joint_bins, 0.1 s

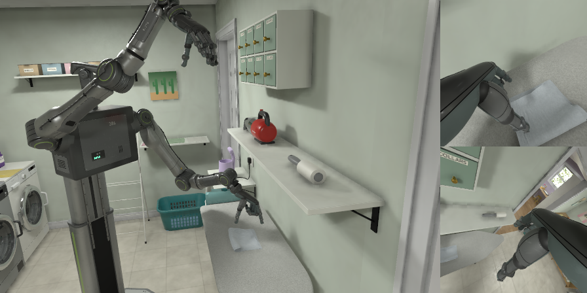R joints 122 7 34 14 -115 27, 709 42 1733, 0 0 -100, 100 0 0, 114, tips 18 -13 147, 25 124 148, 5 125 149, -15 125 145, -33 123 122. L joints 21 20 90 8 -78 52, 700 374 954, 10 -28 -96, -76 -64 10, 79, tips 17 10 147, 18 -122 148, 8 -52 88, -12 -48 79, -25 -46 71. Torso joints 932. Camera 1395 -790 1710, -57 78 -26, 81 58 -5

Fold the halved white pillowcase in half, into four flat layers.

128 128 128 128 128 128 255 128 128 128 128 128 128 128 128 128 128 128 128 128 128 128 127 128 129 132 132 114 178 128 128 128 128 128 128 128 128 128 128 128 128 128 128 128 128
